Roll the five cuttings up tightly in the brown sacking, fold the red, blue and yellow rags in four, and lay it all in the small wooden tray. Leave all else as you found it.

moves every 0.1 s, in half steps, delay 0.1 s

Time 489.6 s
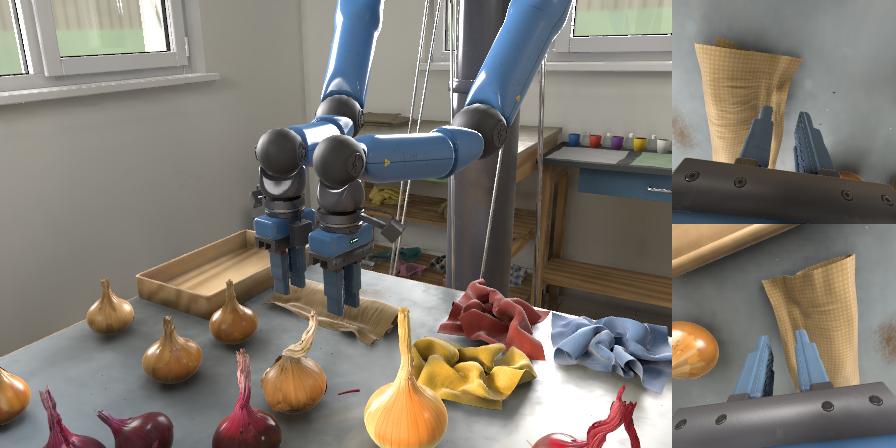C518 R477599474500600500567500574026e501541551 L499600454500600500433500426026e561542505

hold
hold
hold
hold
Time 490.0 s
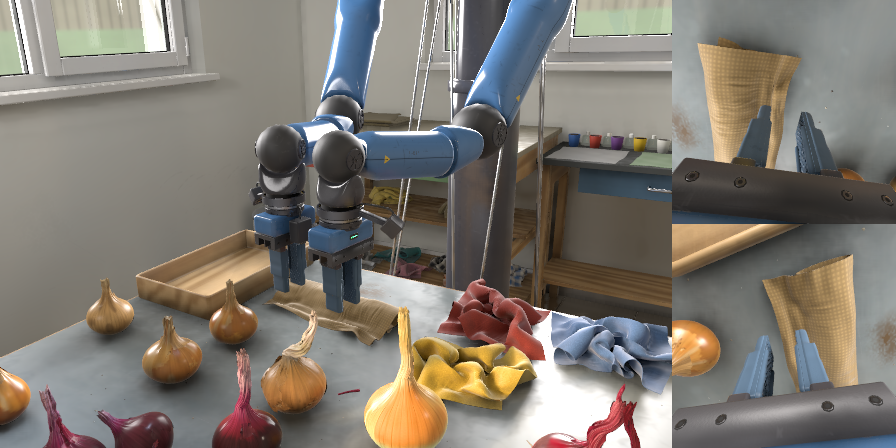C518 R477600474500600500567500574026e501540551 L499600454500600500433500426029e561542505

hold
R509492503500500500509 L522488493503498505506
R519488507500498500516 L545476485507496510514
R523488506499498503500 L554476484509496513500
R525488505499498503524 L552478485509496513507
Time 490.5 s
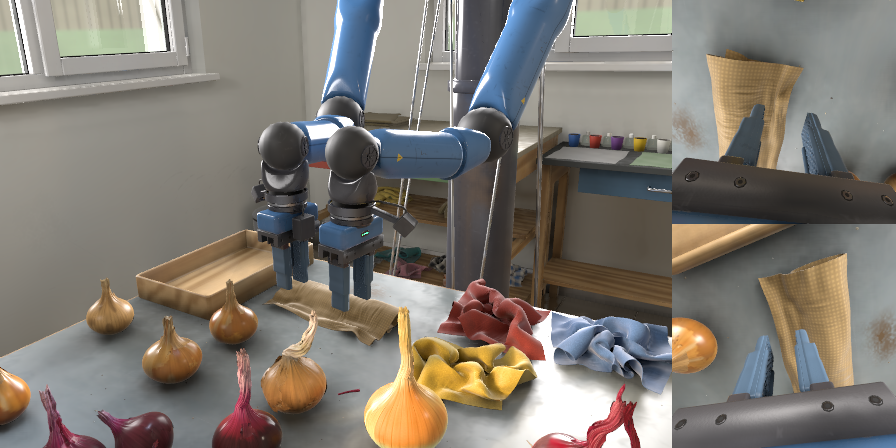C518 R479598475500600500567500575026e502541552 L504597452496600503434499425043e565544505

R524492504 L550482485508496512500
R521496503498500501515 L546486487508496512505
R523498502 L545490488510498512500
R524498501500498500504 L543492486509500513505
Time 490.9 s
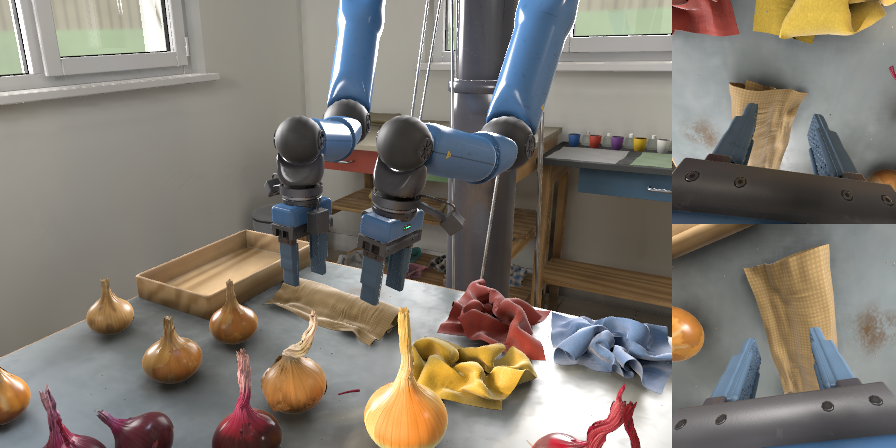C518 R484597476499600499566502575054e504543554 L515593449486599508436497423055e574548505

R526500500 L545494488509500513500
R528500499500498500504 L543494489509500513505
R528502499 L541494490509502513500
R527504497500500500504 L540496491510502515505
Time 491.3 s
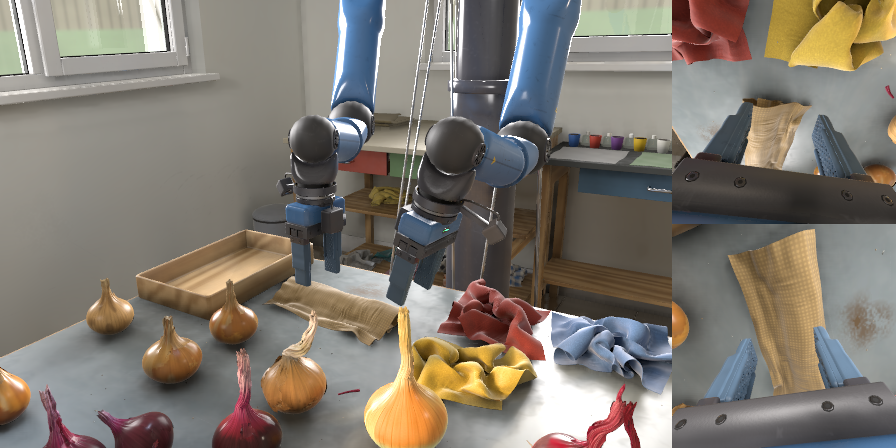C518 R490596476498600499565502576062e507544554 L525591446475596515437496422065e581550504

R528504496 L540496491510502515500
R527504494500498500500 L535498492508500512500
R517504496 L521498496504500507500
R506500498
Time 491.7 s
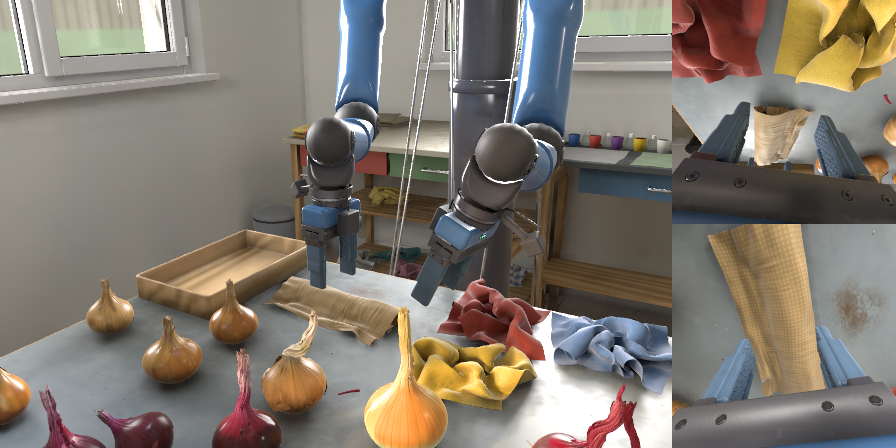C518 R496598475498600499565502576066e509545554 L534591444465591522437494423070e587551503

L500500500
hold
R500502500501500497506
R501510502
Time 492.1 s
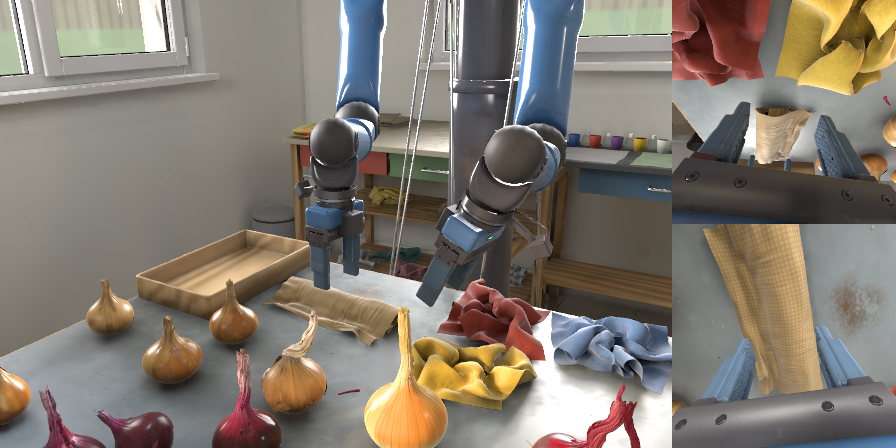C518 R497598475498600499564502576066e510545554 L534591444464591523437494423070e587551503

R502518503503500498512
R502524503505500497500
R501522502504500495518
R501520502504500495500
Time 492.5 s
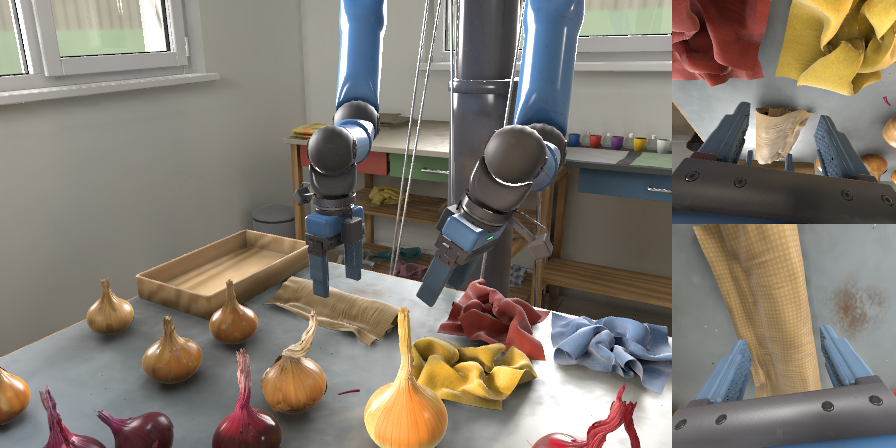C518 R497601475501600501564499577078e509544553 L535591444464591522437494423070e587551503

R501518502503500498500
R500518500502500499500
R500518500
R500516500
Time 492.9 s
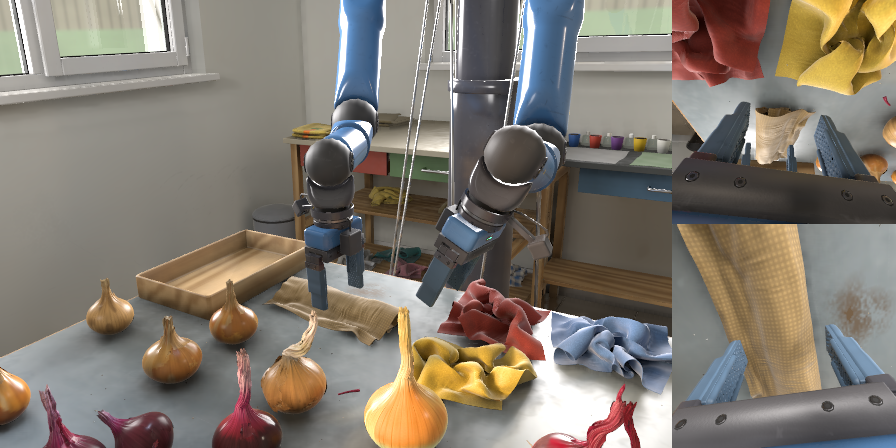C518 R497606475503600504564495576084e509543552 L534591444464591522437494423070e587551503

R499514503
R500512500
R500512500
R500510500
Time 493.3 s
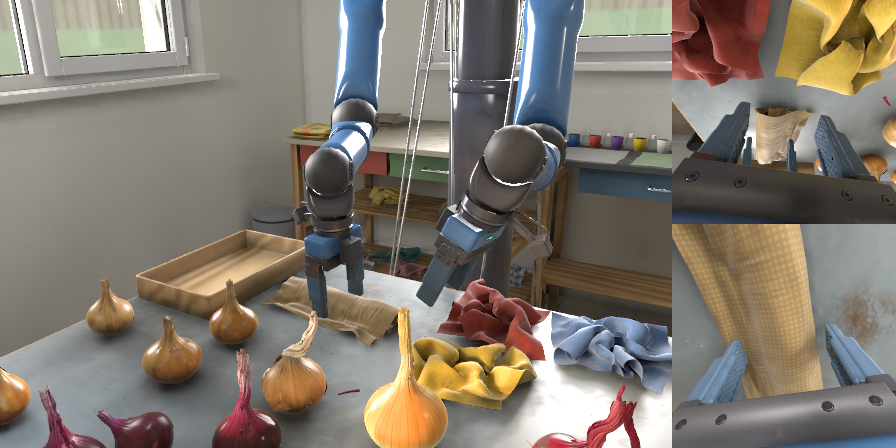C518 R497609475503600504564495576084e509543552 L534591444464591522437494423070e587551503

R500508500
R500504500
R500506500
hold
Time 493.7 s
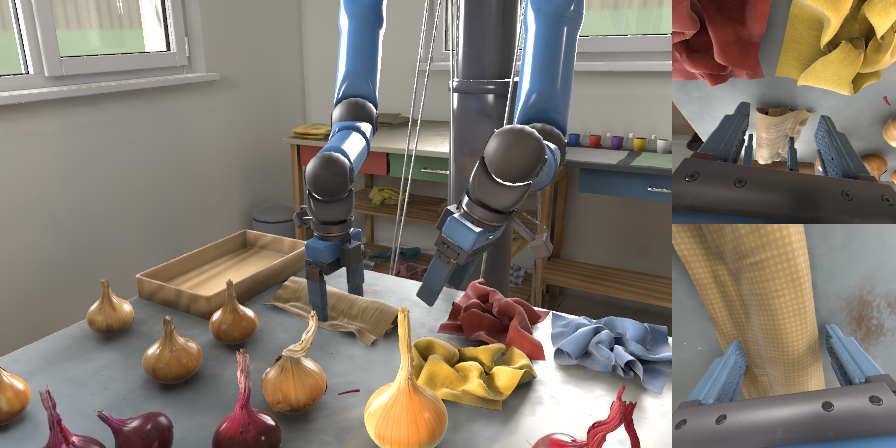C518 R497611475503600503564496576084e508542551 L535591444464591522437494423070e587551503

R498506501
R497506499
hold
R497506499
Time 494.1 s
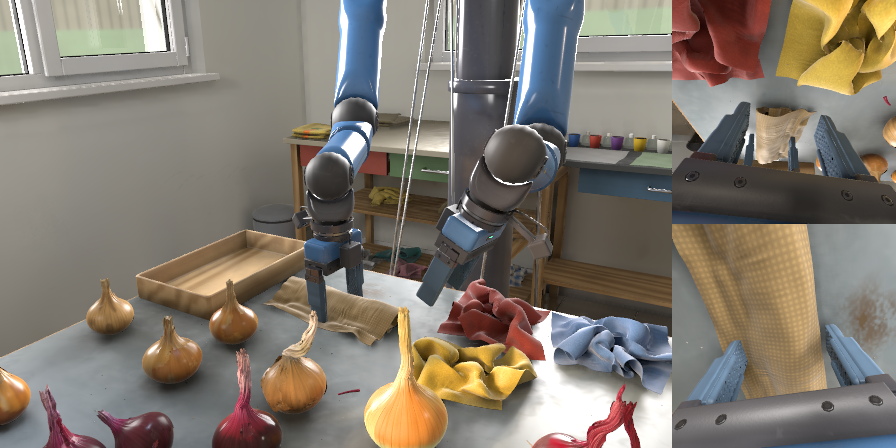C518 R497611474502600503564496576084e508542551 L535591444464591522437494423070e587551503

R497506499
R496506498
R496506498
R495506496
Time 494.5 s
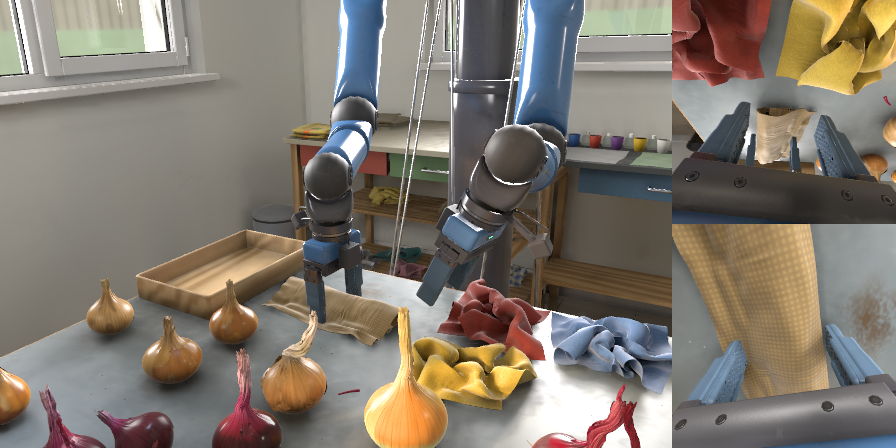C518 R496611474502600503564497577084e508542550 L535591444464591522437494423070e587551503

R495506496
R495506496503500498497
R495506496
R494506494
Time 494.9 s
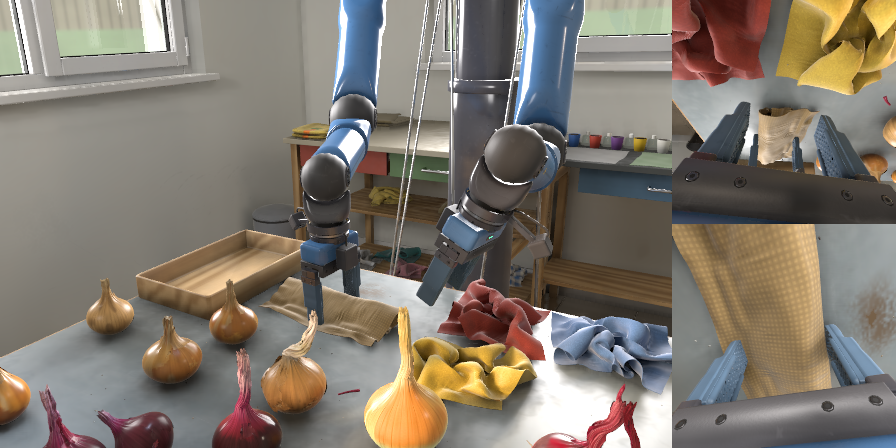C518 R495611472502600503564496577084e508540549 L535591444464591522437494423070e587551503

R494506494502500499496
hold
R499506503503500498503
hold
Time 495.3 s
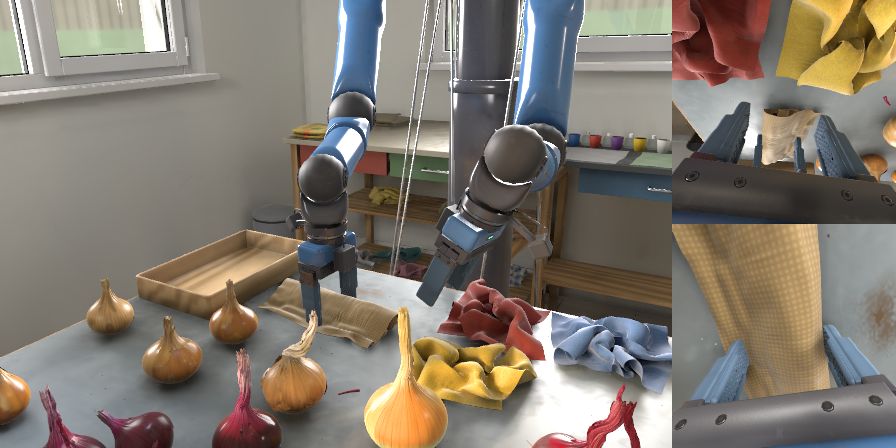C518 R494611471502600503564496577080e507539547 L535591444464591522437494423070e587551503

hold
R501506502502500499500
hold
hold
R499502503500500500500
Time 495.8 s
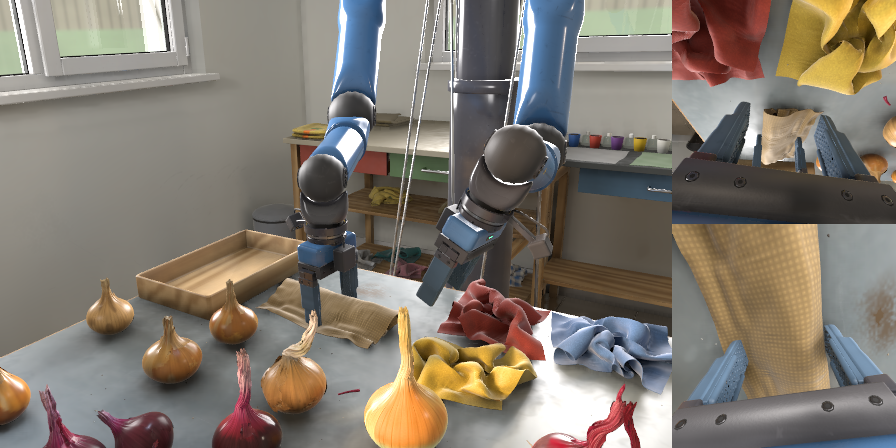C518 R495611471502600503564496577083e507539547 L535591444464591522437494423070e587551503

R499498503498498501497
R501496502497498502500
R503494501495498503496
R502496503
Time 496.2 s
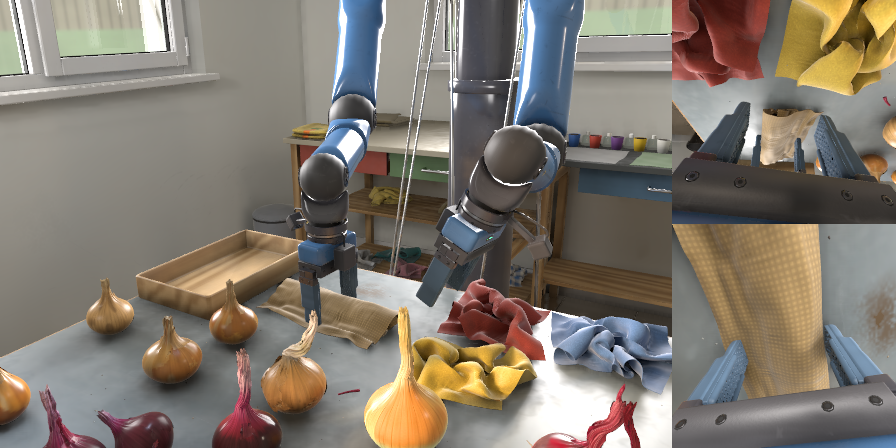C518 R494610471501600501564498577083e507540549 L534591444464591523437494423070e587551503

R502498503501500502496
R502500503
R502500503500500500496
R502502503
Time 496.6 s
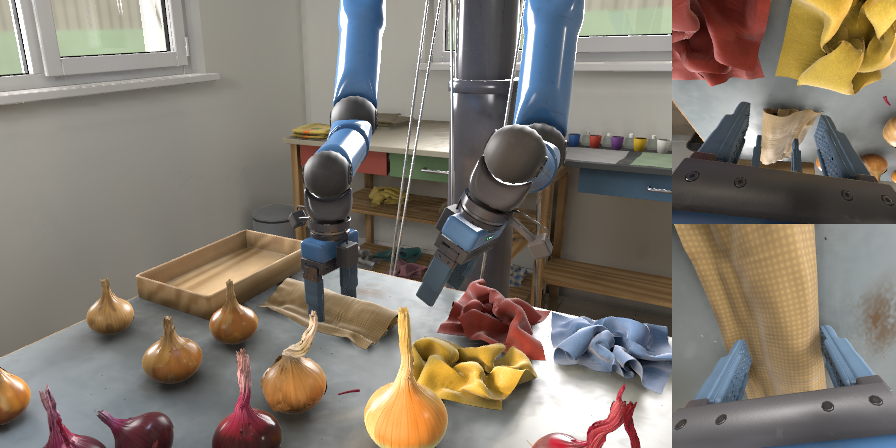C518 R495610472500600501563500578075e508541550 L534591444464591522437494423070e587551503

R504500502500500500496
R505500504
R503500505498500501497
hold
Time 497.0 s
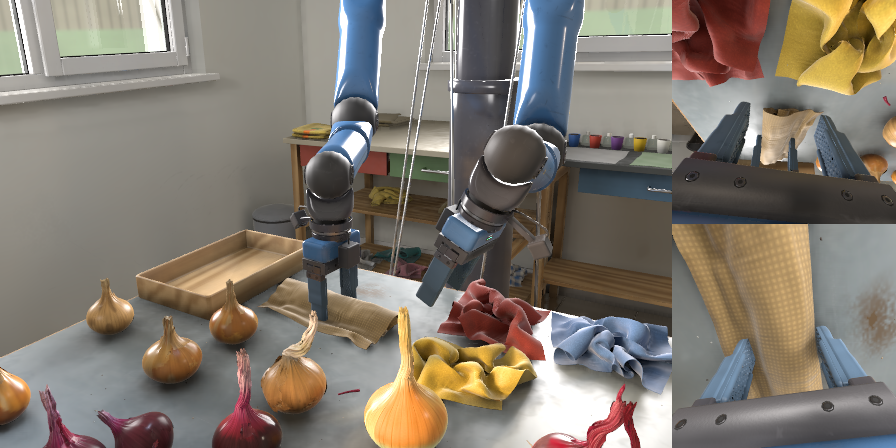C518 R496610473500600501563500578067e509542551 L534591444464591522437494423070e587551503

R501500502500502500497
hold
R501500502500500500497
hold
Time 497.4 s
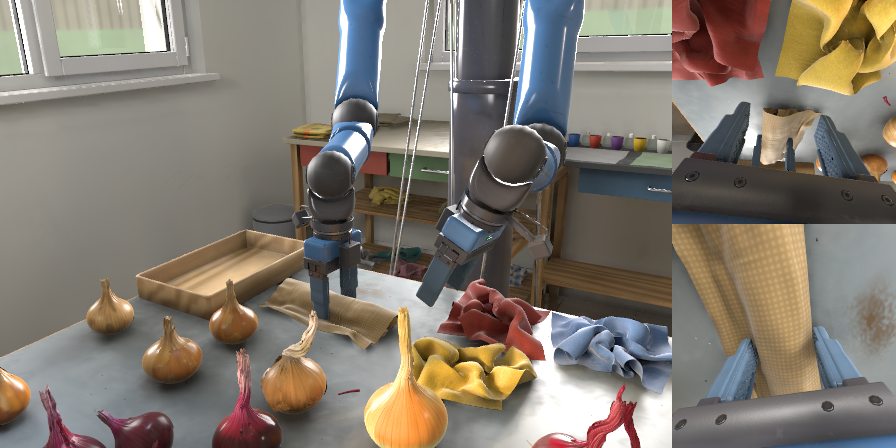C518 R496610473500600500564500577061e509543552 L534591444464591522437494423070e587551503

R500500500500500500497
R500498500
R500498500500500500497
hold
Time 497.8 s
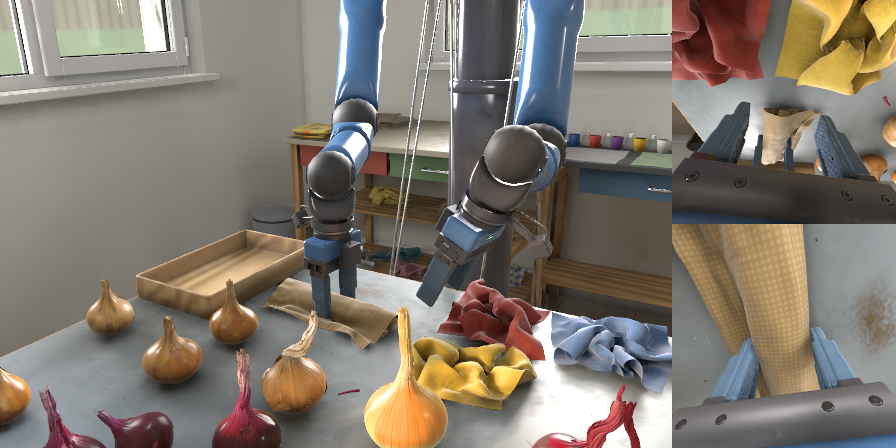C518 R496610473499600500564500577055e509543552 L534591444464591522437494423070e587551503

R501500502500500500497
hold
R500500500500500500497
hold
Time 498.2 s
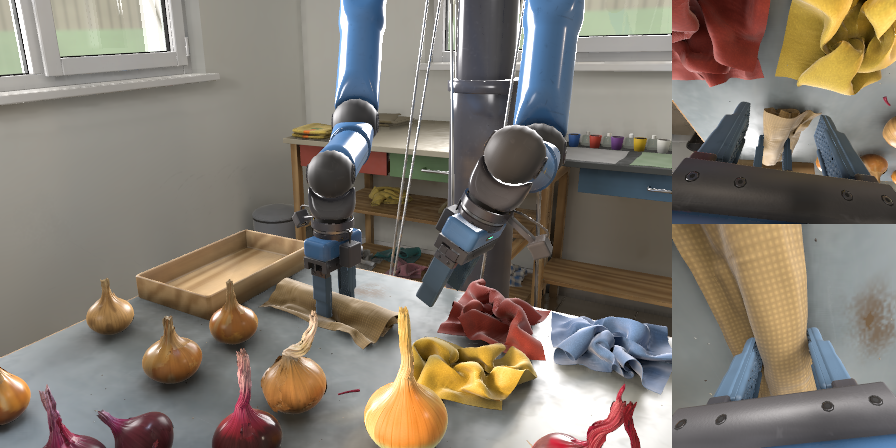C518 R496610473499600500564500577049e509543552 L534591444464591522437494423070e587551503

R500500500500500500497
hold
hold
hold
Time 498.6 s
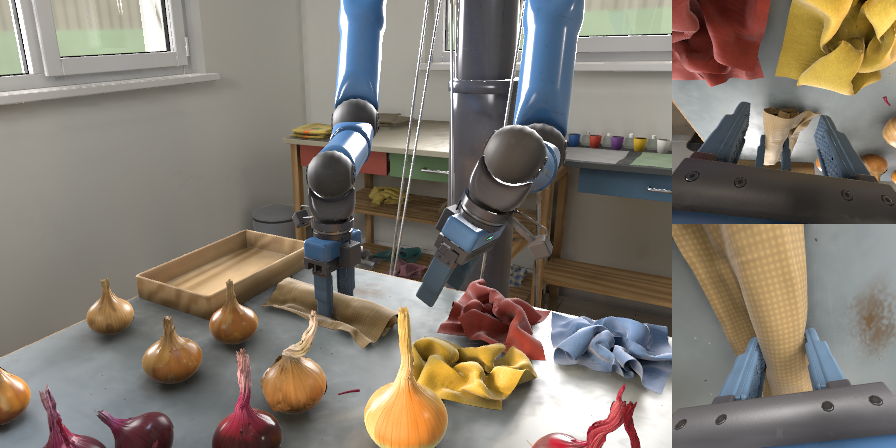C518 R496610473499600500564500577043e509543552 L534591444464591522437494423070e587551503

R500500500500502500497
hold
R500498500500500500497
hold
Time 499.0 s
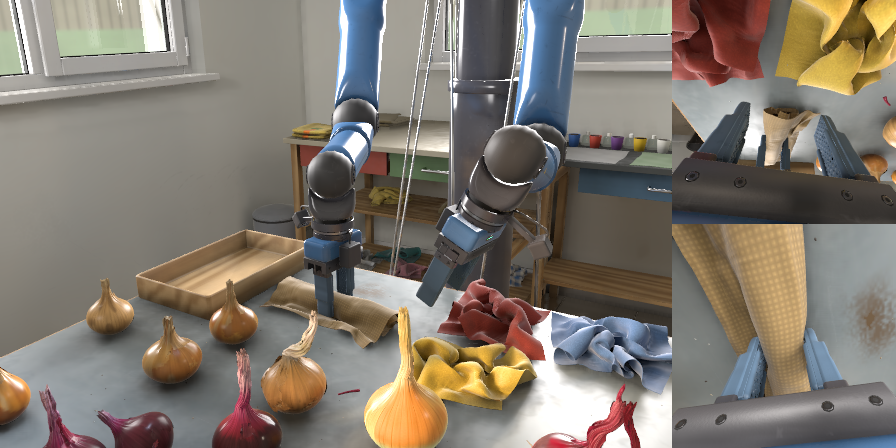C518 R496610473499600500564500577038e509543552 L534591444464591522437494423070e587551503

hold
R499500503500500500497
hold
R500500500
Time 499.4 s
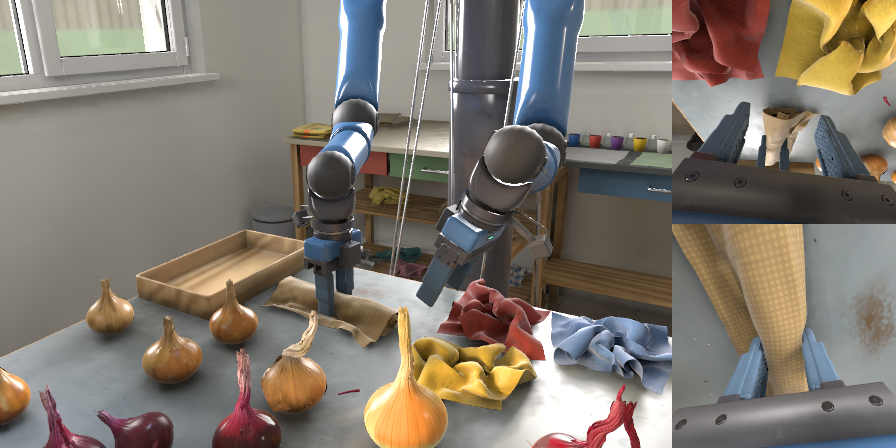C518 R496610474499600500564500577038e509543552 L534591444464591522437494423070e587551503

R500500500500500500496
hold
hold
R500498500
hold
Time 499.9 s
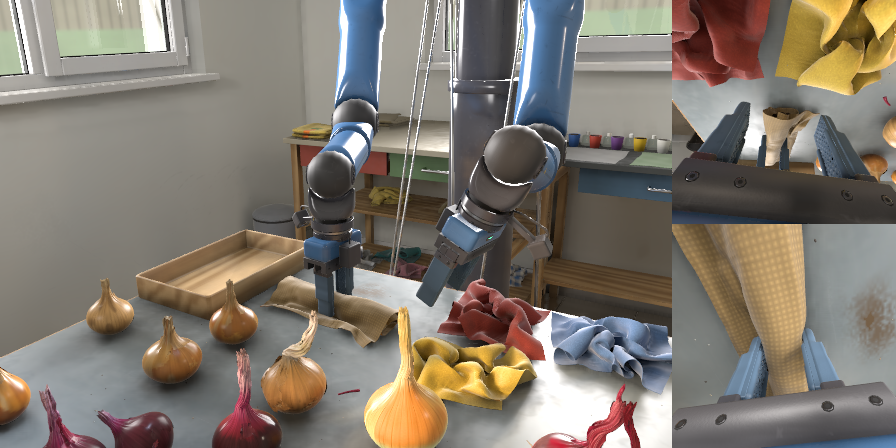C518 R496610473499600500564500577037e509543552 L534591444464591522437494423070e587551503

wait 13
R500498500
hold
hold
hold
hold
R500496500
hold
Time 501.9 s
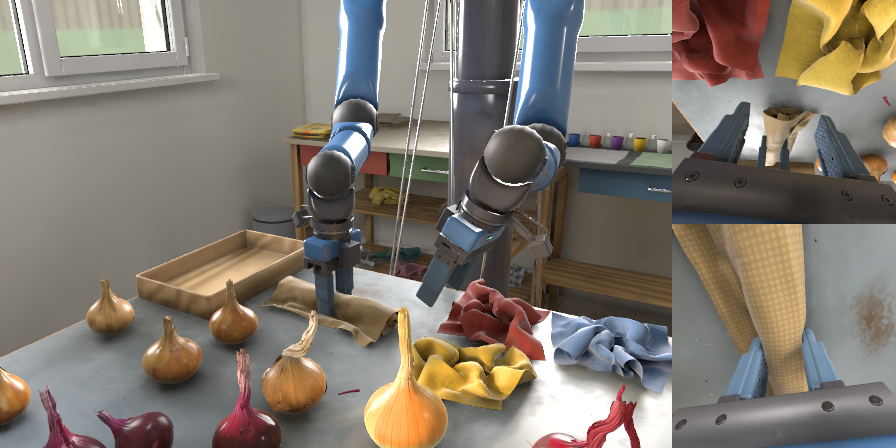C518 R496610473499600500564500577037e509543552 L534591444464591522437494423070e587551503

R501496502
hold
hold
R500500500500500500496
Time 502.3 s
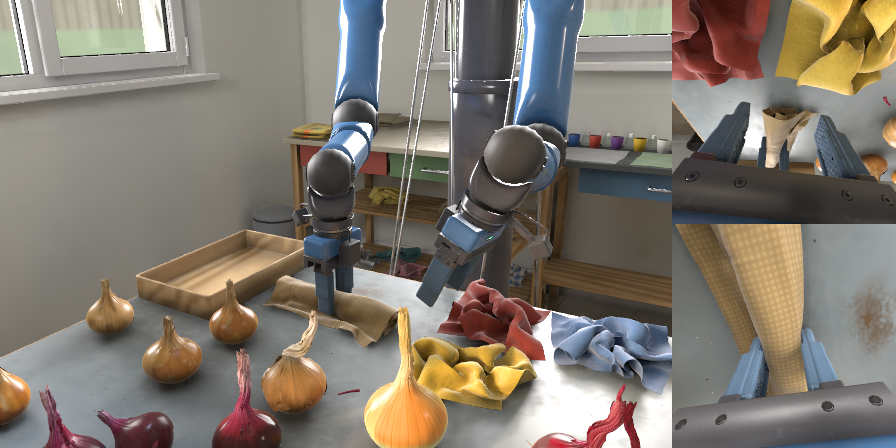C518 R496609473499600500564500577036e509543552 L534591444464591522437494423070e587551503

R500498500
hold
R501500502502500499496
hold
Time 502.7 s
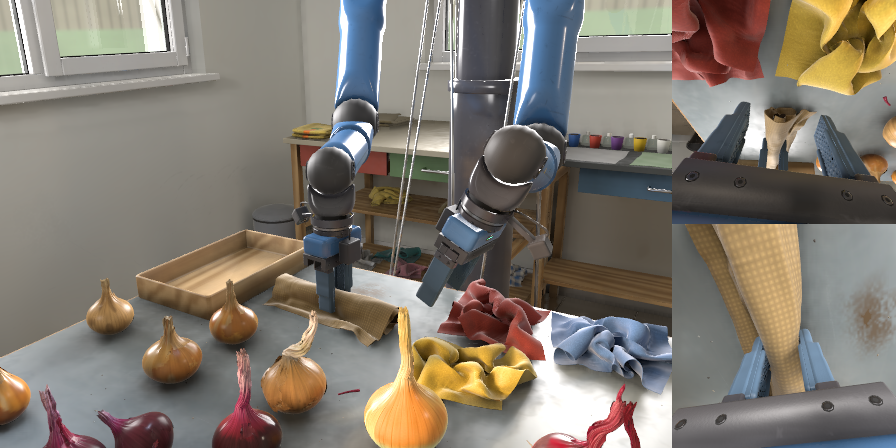C518 R496609473499600500564500577032e509543552 L534591444464591522437494423070e587551503

R500498500500500500496
hold
R500500500500500500496
hold
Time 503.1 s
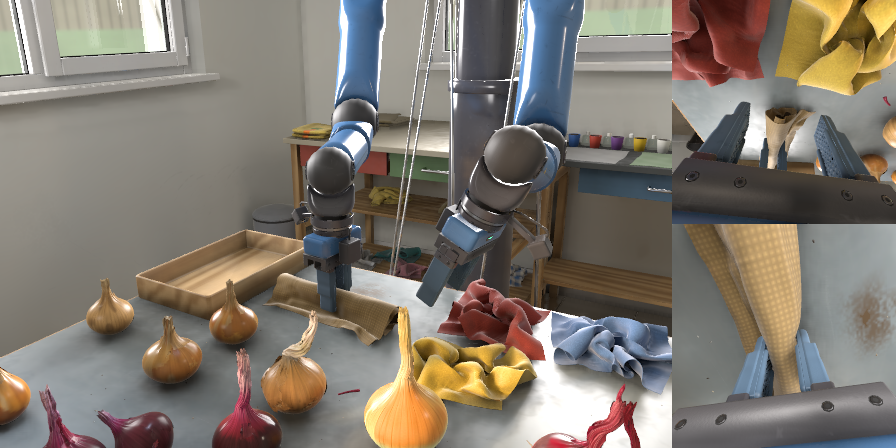C518 R496609473500600501564500577027e509543552 L534591444464591522437494423070e587551503

R500500500500500500496
hold
R499502503498500501506
hold
